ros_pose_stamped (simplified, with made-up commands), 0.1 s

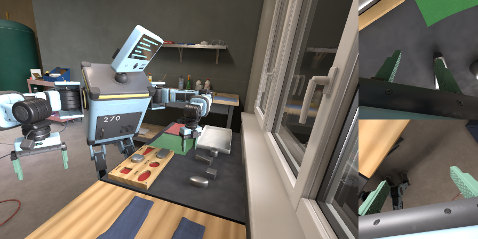R 429 -367 123, 0 0 -100, 0 -100 0, 110. L 470 246 72, 0 1 -100, 10 100 0, 61. Base. Camera 1093 -316 488, -76 58 -30, 59 80 7
right_pose: {position: {x: 0.4286, y: -0.3669, z: 0.1231}, orientation: {x: 1.000, y: 0.002, z: -0.001, w: 0.001}}
right_gripper: {position: 0.1100}
left_pose: {position: {x: 0.4705, y: 0.2456, z: 0.0721}, orientation: {x: -0.049, y: -0.999, z: -0.003, w: 0.001}}
left_gripper: {position: 0.0608}
base: {forward: 0.0000, left: 0.0000, turn_left: 0.000}

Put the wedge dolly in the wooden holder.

left_pose: {position: {x: 0.5027, y: 0.2854, z: 0.0706}, orientation: {x: 0.105, y: -0.994, z: -0.005, w: -0.001}}
base: {forward: 0.0000, left: -0.0001, turn_left: 0.000}
